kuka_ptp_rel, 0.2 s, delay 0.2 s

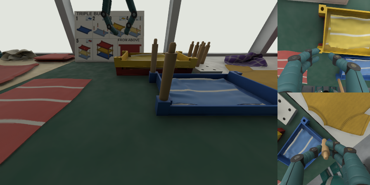R joints 97 106 -61 129 -73 87 3, 380 -335 145, 2 -1 -100, -70 -71 -1, 6, tips 0 -11 144, 12 12 146, -12 11 146. L joints 121 43 -77 72 -79 94 -34, 582 64 159, 0 0 -100, 0 -100 0, 22, tips 0 20 145, 12 -19 146, -12 -19 146. Torso joints 397. Base. Head 0 32. Camera 187 0 144, 85 0 -53, 0 -100 0

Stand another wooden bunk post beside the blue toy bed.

R: PTP_REL {A1 -0.38, A2 1.11, A3 0.05, A4 1.91, A5 -0.03, A6 -0.72, A7 0.76}
R: GRIP(0.0)
L: PTP_REL {A1 -0.01, A2 -0.03, A3 0.00, A4 -0.06, A5 0.00, A6 0.00, A7 -0.03}
L: GRIP(21.9)
